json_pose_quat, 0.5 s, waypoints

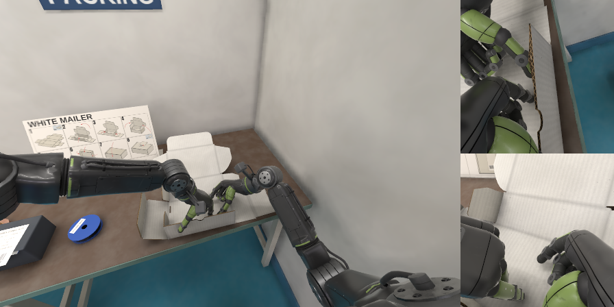R 461 -92 889, -28 71 -65, 96 17 -23, 46, tips 16 6 125, 15 91 126, 6 44 74, -10 40 66, -21 39 60. L 425 -19 886, -15 35 -92, -35 86 38, 69, tips 18 11 123, 15 -103 124, 6 -43 74, -10 -40 66, -21 -39 59. Base. Head -18 40. Camera 99 -29 1428, 73 -24 -64, -31 -95 0
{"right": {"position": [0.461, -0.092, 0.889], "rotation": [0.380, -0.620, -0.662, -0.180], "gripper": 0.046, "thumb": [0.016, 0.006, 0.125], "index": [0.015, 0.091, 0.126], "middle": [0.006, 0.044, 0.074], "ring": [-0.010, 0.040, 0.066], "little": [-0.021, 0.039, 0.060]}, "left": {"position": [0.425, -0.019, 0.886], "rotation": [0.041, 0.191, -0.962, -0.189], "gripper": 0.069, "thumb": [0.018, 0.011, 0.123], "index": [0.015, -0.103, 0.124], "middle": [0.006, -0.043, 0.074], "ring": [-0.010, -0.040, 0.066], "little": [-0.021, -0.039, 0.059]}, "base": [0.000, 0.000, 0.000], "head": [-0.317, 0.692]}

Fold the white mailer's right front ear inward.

{"right": {"position": [0.489, -0.160, 0.902], "rotation": [0.302, -0.644, -0.663, -0.232], "gripper": 0.037, "thumb": [0.016, 0.011, 0.125], "index": [0.015, 0.081, 0.126], "middle": [0.006, 0.044, 0.075], "ring": [-0.010, 0.040, 0.065]}, "left": {"position": [0.423, -0.007, 0.870], "rotation": [0.049, 0.188, -0.954, -0.228], "gripper": 0.052, "thumb": [0.012, 0.008, 0.123], "index": [0.015, -0.092, 0.127], "middle": [0.006, -0.044, 0.074], "ring": [-0.010, -0.040, 0.065], "little": [-0.021, -0.039, 0.058]}}
